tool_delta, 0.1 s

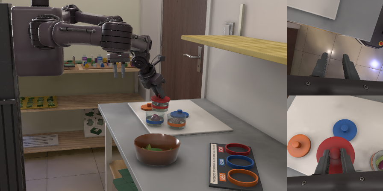R 82 370 1440, 42 82 39, 63 4 -77, 22. L -122 354 1770, 7 98 -17, -91 -1 -42, 31. Base. Camera 490, 1 25 97, 100 -2 0

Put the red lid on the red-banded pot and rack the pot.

R530551484494499518491 L500500500 B500500500
